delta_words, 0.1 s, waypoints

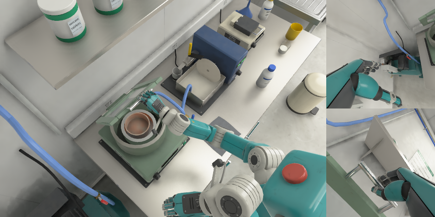R -80 720 414, -71 44 55, -35 -90 27, 2, tips 10 26 82, 14 40 83, 2 36 83, -9 41 80, -18 42 72. L 45 547 53, 0 100 0, 100 0 6, 63, tips 10 8 81, 14 -69 82, 3 -70 83, -8 -70 80, -19 -69 68. Camera 1209, 0 89 46, 100 0 0

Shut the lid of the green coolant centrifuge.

R right 31 down 38 near 28 tipnear 1 tipright 1 close 2t501507497i500495498m501495498r500499500l500500500 L right 0 tipaway 0
